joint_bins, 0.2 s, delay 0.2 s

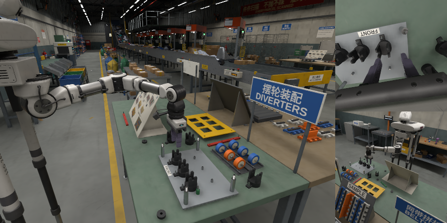R joints -30 95 90 92 86 89 116, 773 -155 109, 2 0 -100, -3 100 0, 47. Torso joints 680. Base. Camera 513 -833 534, 29 89 -36, 95 -31 -1

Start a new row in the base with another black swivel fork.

111 128 129 123 127 129 126 115 128 128 128 128
